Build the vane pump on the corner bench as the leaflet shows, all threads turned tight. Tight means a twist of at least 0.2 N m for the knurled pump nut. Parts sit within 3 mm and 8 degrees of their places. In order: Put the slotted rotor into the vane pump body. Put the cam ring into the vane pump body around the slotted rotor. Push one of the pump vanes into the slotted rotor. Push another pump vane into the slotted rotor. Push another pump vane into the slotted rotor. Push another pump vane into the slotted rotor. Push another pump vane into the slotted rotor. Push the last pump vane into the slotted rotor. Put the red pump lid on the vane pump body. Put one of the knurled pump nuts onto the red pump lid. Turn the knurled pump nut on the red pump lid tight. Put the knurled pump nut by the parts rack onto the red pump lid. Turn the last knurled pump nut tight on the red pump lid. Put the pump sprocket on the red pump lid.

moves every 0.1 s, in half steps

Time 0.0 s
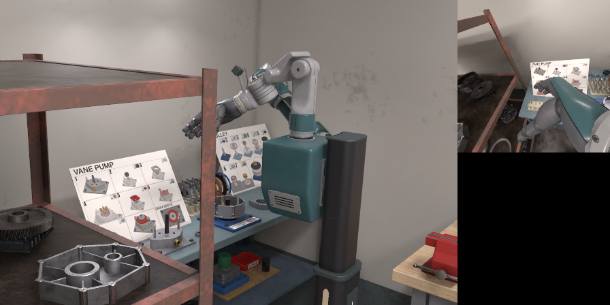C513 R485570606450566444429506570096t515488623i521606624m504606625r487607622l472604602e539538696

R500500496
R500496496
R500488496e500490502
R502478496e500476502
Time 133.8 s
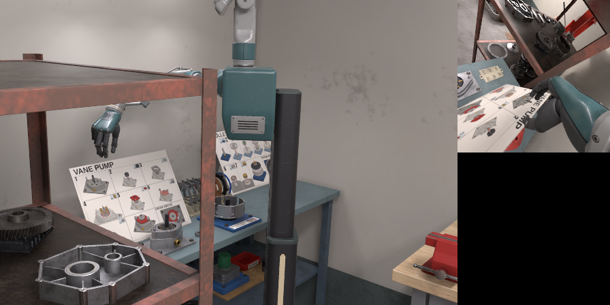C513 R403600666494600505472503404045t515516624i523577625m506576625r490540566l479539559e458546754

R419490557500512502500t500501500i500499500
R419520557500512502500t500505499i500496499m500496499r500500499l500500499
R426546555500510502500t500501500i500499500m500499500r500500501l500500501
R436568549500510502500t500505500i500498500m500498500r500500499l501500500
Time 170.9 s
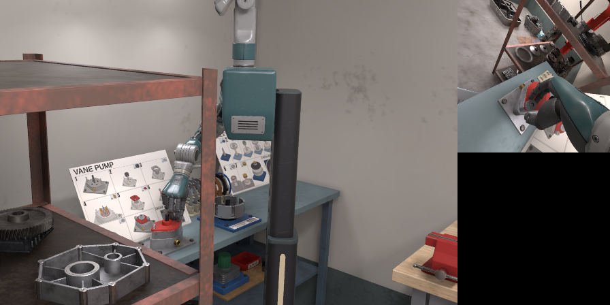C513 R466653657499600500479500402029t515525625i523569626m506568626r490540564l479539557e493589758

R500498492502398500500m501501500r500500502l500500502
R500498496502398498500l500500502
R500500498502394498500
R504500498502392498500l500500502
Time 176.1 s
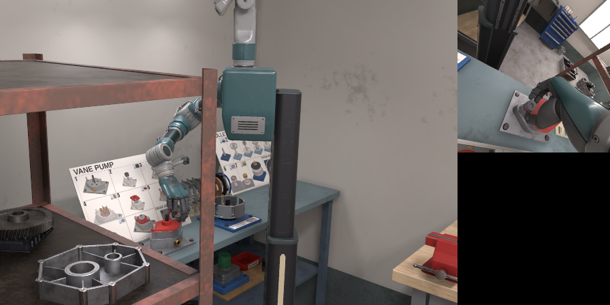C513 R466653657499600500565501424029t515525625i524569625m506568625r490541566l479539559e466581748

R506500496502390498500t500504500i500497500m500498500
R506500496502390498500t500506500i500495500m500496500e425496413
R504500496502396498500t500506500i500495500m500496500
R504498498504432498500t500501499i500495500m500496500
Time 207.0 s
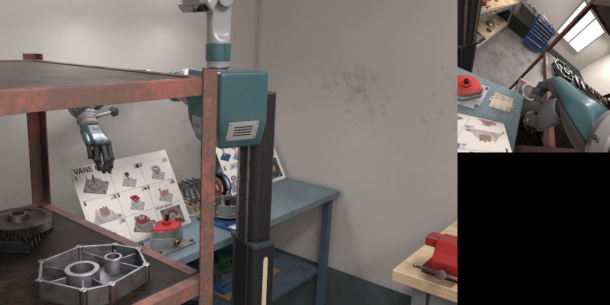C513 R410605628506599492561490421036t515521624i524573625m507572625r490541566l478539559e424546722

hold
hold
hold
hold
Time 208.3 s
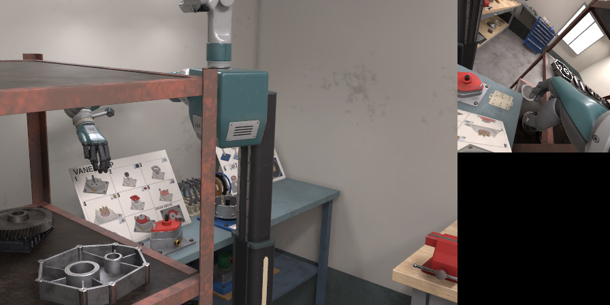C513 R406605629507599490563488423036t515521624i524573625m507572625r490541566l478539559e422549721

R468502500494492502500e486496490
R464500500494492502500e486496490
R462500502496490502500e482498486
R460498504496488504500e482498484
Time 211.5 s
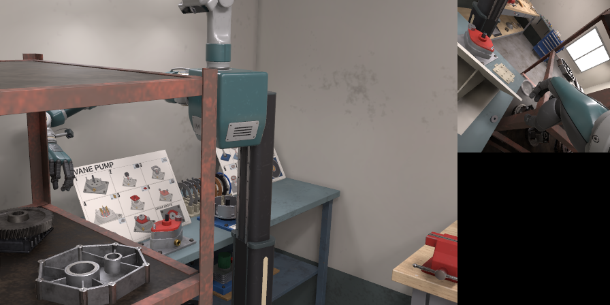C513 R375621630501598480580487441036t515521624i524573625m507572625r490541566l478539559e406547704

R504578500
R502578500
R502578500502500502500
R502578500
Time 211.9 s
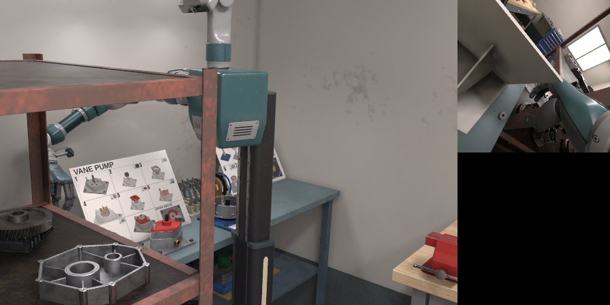C513 R375638630501598480580487441036t515521624i524573625m507572625r490541566l478539559e403554699

R502576500e488532468
R502572500
R502564500
R504558500
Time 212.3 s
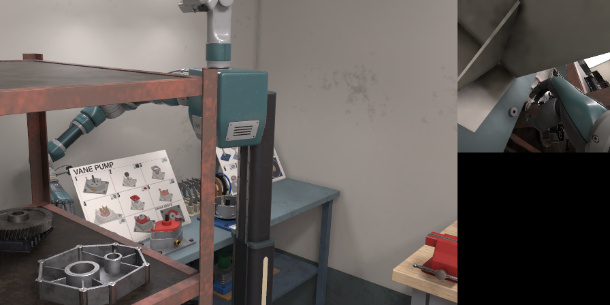C513 R375656630501598480580488441036t515521624i524573625m507572625r490541566l478539559e401561693

R504550500
R504542502
R502526500
R502514500
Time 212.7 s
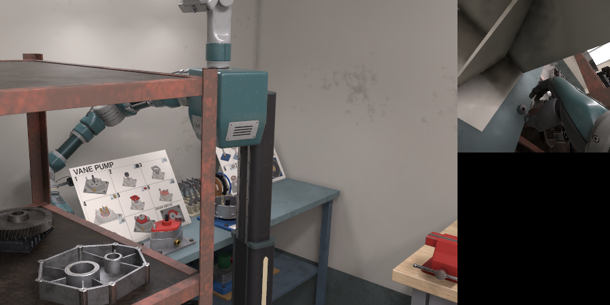C513 R375665630501598480580487441036t515521624i524573625m507572625r490541566l478539559e401567690

R502506500
R504502500
hold
hold
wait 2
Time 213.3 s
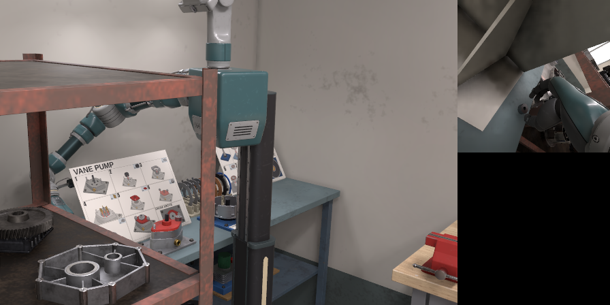C513 R375666630501598480580488441036t515521624i524573625m507572625r490541566l478539559e401568689

R504508498506500504500
R506520496510500506500
R506526494510500506500
R504528496506500504500t500503500i500497500m500497500
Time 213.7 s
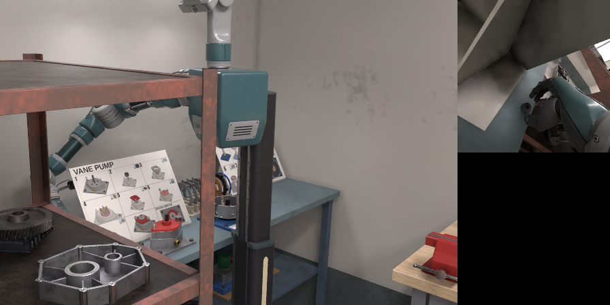C513 R376669630498599485580492441036t515521624i524573625m507572625r490541566l478539559e401568687

R504522498t500506500i500495500m500495500
R502514500i500495500
Rt500505500i500495500m500495500
Rt500505500i500495500m500495500
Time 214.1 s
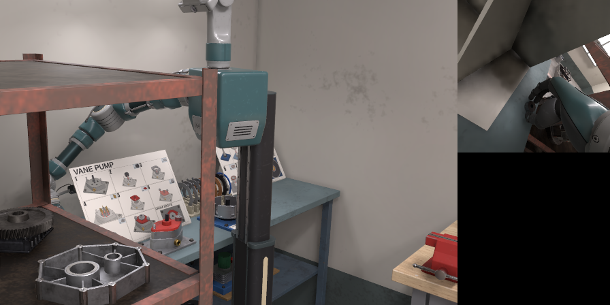C513 R376673629497599486580494441025t515527624i524567625m507567625r490541566l478539559e401571686

Ri500495500m500495500
Rt500502500i500495500m500495500
Rt500504499i500498499m500498499
Rt501513496i499495498m499495497r500500498l501501499
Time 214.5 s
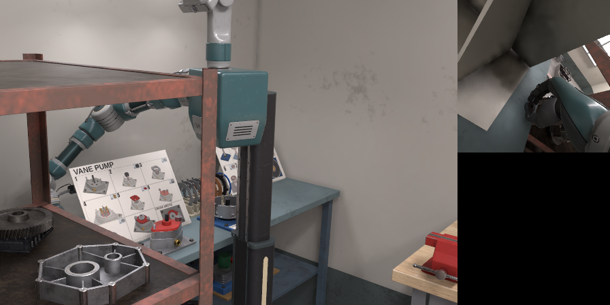C513 R376673629497599486580494441020t515528625i524563626m507563626r490541566l478539559e401571686

Rt502521493i499493497m499492496r500500497l501501497
Rt502522492i498490497m499491496
Rm500490496r500500497l501500497
Rt501519493r500500497l501501498
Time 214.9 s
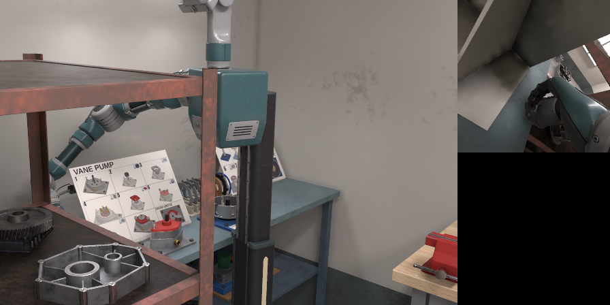C513 R375673629497599486580494440017t516532624i524564625m506563625r490541563l479540556e401571686

R504496498t501519494i499489497l501501498
R504488500r500501497l500500498
R504474500
R504456500498500498500r500501497l500500498
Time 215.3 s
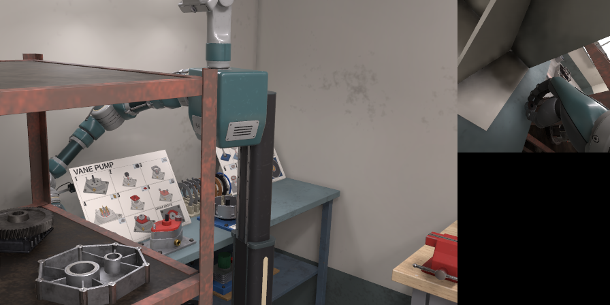C513 R376672629497599486580494441017t516531624i524563625m507563625r490541560l479540554e401569687

R502440498496500496500
R502430500494500496500e500466524
R502424500492500496500t501520493r500501498l500501499e502462528
R504416500494500496500e504462530
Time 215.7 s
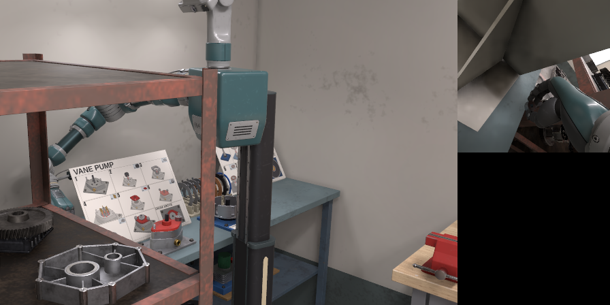C513 R375657629499598482580490441017t516531624i524563625m507563625r490542557l479540552e402562693

R504412498496498496500e508462530
R504408498e510462530
R506408498e512462530
R506406498e512462528
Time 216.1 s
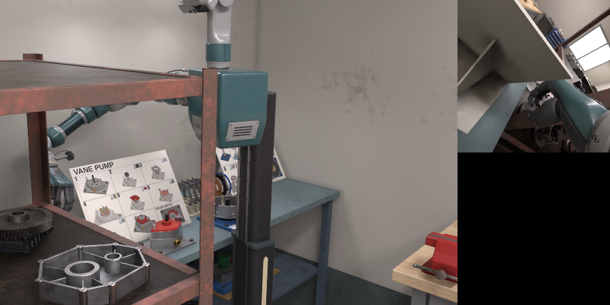C513 R375639629501598481580488442017t516531624i524563625m507563625r490543556l478541551e404554700

R506406498
R516412496500498500500
R534420492500494500500
R568444487502486500500
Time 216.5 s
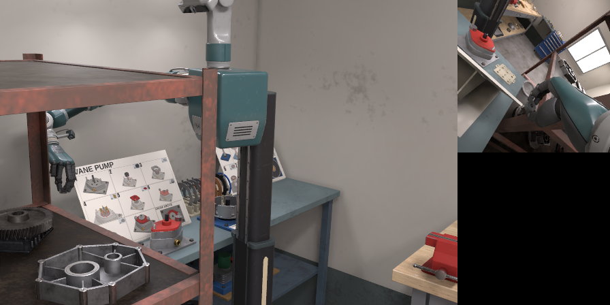C513 R378620629501598481581488443017t516531624i524563625m507563625r490543556l478541551e407547706

R596472487504480500500
R614494493504478502500
R616504501502478502500
R614514509502478500500e520496524
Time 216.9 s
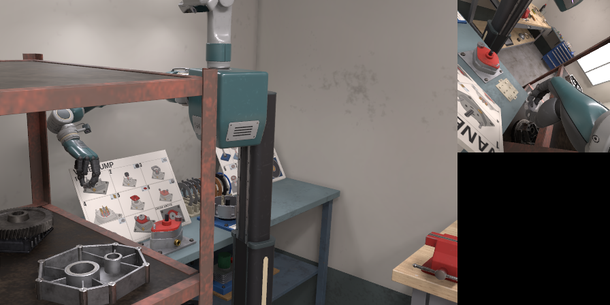C513 R400617627502599484589491456017t516531624i524563625m507563625r490543556l478541551e412546711

R612522515502478500500e518496520
R610528515502478502500
R608534519502480502500
R604542521502480502500
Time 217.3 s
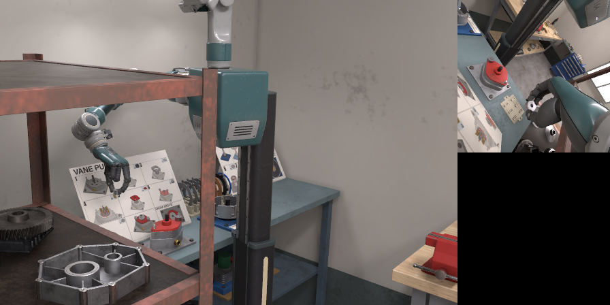C513 R419622631503599485595493469017t516531624i524563625m507563625r490543556l478541551e415547715

R600550521502480500500
R590556519502482500500
R580558517502482502500
R564558515500484502500
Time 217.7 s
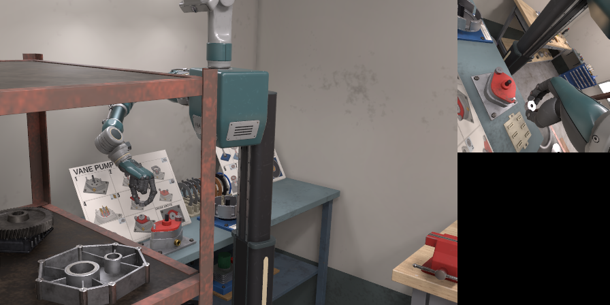C513 R441634635504599487598494483017t516531624i524563625m507563625r490543556l478541551e415550714

R548554512500488502500
R534546508500492500500e486514482
R522538504500494500500
R512526502
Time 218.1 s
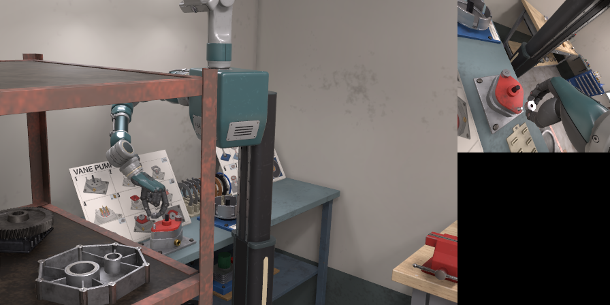C513 R448644637504599487599494490017t516531624i524563625m507563625r490543556l478541551e411554710

R506516500
R504506500
hold
hold
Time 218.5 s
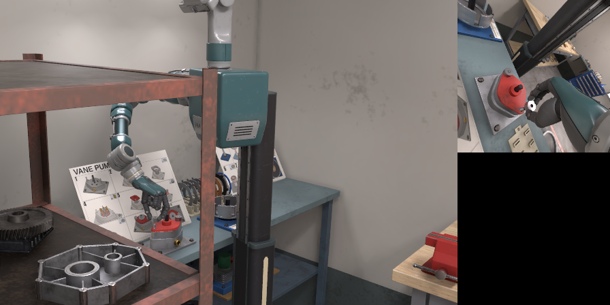C513 R449647638504599487599495491017t516531624i524563625m507563625r490543556l478541551e411555709

Rt500520493i497489496m499491497l500501499
hold
hold
R502500498
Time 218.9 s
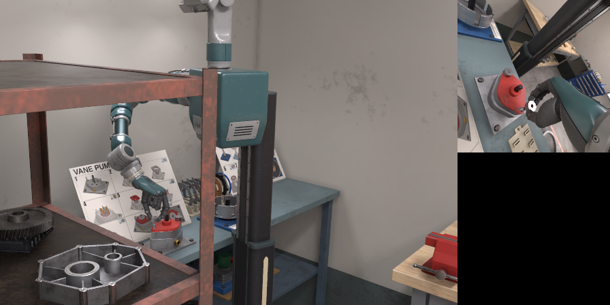C513 R449647638504599487599495491017t514531624i523563625m506563625r490543556l478542551e411555709

R502500496 B499500498
R500500494500498500500 B499500497
R500498492 B498499495
R498498490500496502500 B497499493
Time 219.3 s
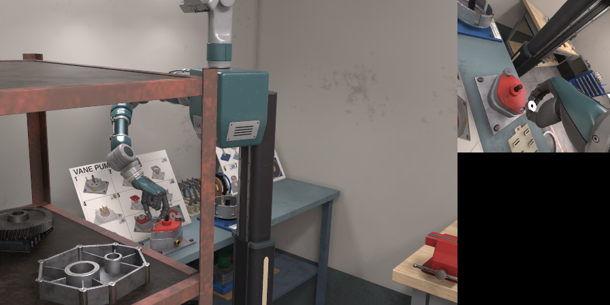C513 R449647637504599487599494491017t514531624i523563625m506563625r490543556l478542551e411555709

R496500488500496502500 B496499491
R496500486500496500500 B496500490
R496500482500496500500 B496499488
R494500480500494500500 B496499487
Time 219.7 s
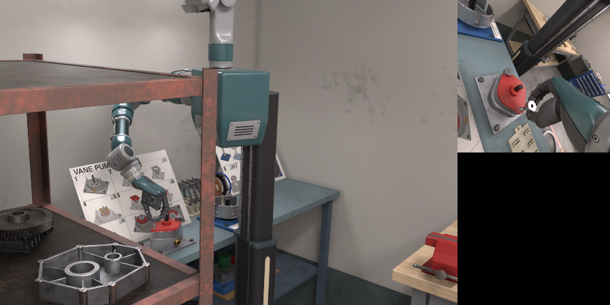C513 R449647637504599487599495491017t514531624i523563625m506563625r490543556l478542551e412556710

R494498480500494500500 B495499485
R492498478500494500500 B494499484
R492498474500494500500 B493499482
R492500474500492500500 B493498482
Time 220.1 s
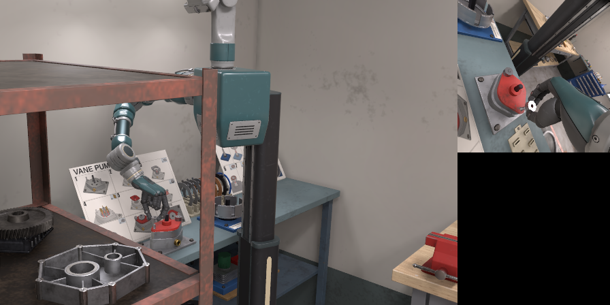C513 R449647637504599487599495491017t514531624i523563625m506563625r490543556l478542551e414558711

R490500472500492502500 B493498480
R488500470500492502500 B492498479
R488498470500492500500 B492499478
R488498468500492500500 B491499478
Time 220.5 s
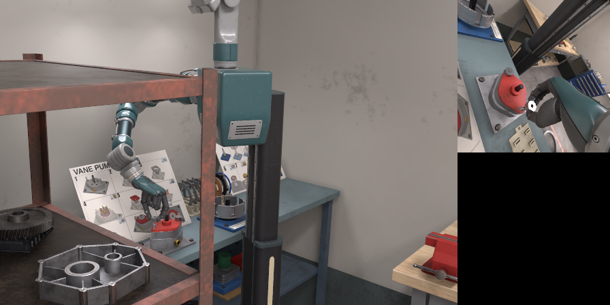C513 R449647638504599487599495491017t514531624i523563625m506563625r490543556l478542551e418560713

R488498466500490500500 B491499477
R486500466500490500500 B491498476
R488500466500490500500 B491498475
R488500466500490502500e476500460 B491498475
